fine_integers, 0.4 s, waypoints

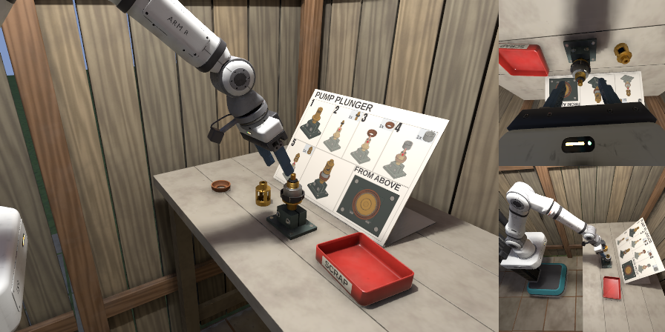R 690 -46 167, 46 -3 -89, -3 100 -5, 63. Camera 304 -634 463, 43 81 -39, 88 -47 -1
69032,-4558,16661,-548,26639,-566,6302

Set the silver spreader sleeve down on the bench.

70705,-4990,14999,1106,26196,-242,6302
